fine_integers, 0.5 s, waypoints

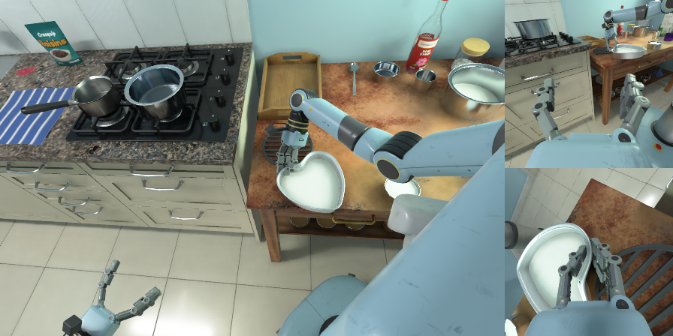R 479 -140 36, -26 59 -76, 93 -8 -37, 7. L 457 356 138, 36 -93 -7, -93 -35 -13, 104. Camera 118 175 792, 49 -27 -83, -63 -77 -12
47887,-14044,3618,-19022,-15537,-2457,689,45690,35559,13771,14897,-11705,15155,10400

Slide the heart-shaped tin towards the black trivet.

47913,-14033,3626,-19031,-15526,-2491,536,46148,35540,13900,14987,-11470,15272,10400
